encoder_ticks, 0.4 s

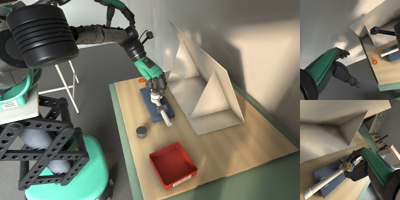R joints -41 135 42 109 78 -85 123, 521 -297 95, 0 0 -100, 40 -92 0, 32, tips 15 23 124, 24 70 125, 6 70 125, -10 41 66, -21 39 60. L joints 115 18 -78 98 71 -97 77, 495 -41 261, 0 0 -100, -100 0 0, 96, tips 15 12 123, 21 -106 124, 4 -106 125, -13 -107 122, -28 -104 102. Torso joints 217. Camera 268 -786 533, 31 67 -67, 89 -46 -5
1584,3582,2527,3288,2941,1085,3444,32,15,23,124,24,70,125,6,70,125,-10,41,66,-21,39,60,3359,2256,1156,3164,2857,940,2920,96,15,12,123,21,-106,124,4,-106,125,-13,-107,122,-28,-104,102,217

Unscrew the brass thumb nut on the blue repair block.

1504,3702,2560,3095,3139,935,3692,32,15,23,124,24,70,125,6,71,125,-10,41,66,-21,39,60,3360,2255,1156,3165,2857,940,2921,96,15,12,123,21,-106,124,4,-106,125,-13,-107,122,-28,-104,102,217
